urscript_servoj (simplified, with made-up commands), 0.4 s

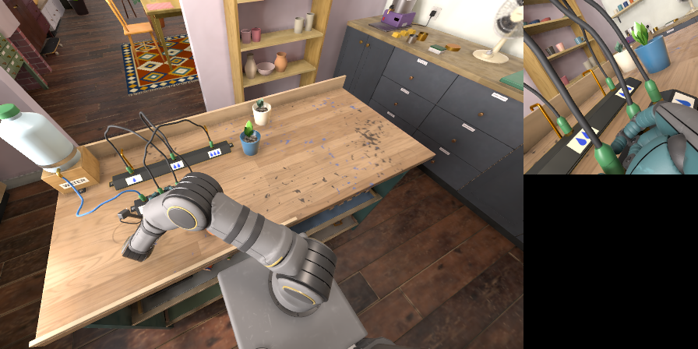R joints -40 56 19 91 78 -86 44, 514 286 38, 95 18 -27, 19 -98 1, 13, tips 15 22 90, 15 58 91, 5 37 59. Torso joints 527. Base. Head -25 52. Camera 8 128 632, 56 -26 -79, -42 -91 0
servoj([-0.6923, 0.9833, 0.3282, 1.5885, 1.3677, -1.4977, 0.7594])
rq_move(215)
set_thumb([0.015, 0.022, 0.090])
set_index([0.015, 0.058, 0.091])
set_middle([0.005, 0.037, 0.059])
set_torso([0.527])
set_base([0.000, 0.000, 0.0000])
set_head([-0.4378, 0.9092])

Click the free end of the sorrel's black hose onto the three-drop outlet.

servoj([-0.6981, 0.9303, 0.3437, 1.6755, 1.3824, -1.5240, 0.7934])
rq_move(216)
set_thumb([0.015, 0.022, 0.091])
set_index([0.015, 0.057, 0.092])
set_middle([0.005, 0.037, 0.062])
set_base([0.000, 0.000, -0.0001])
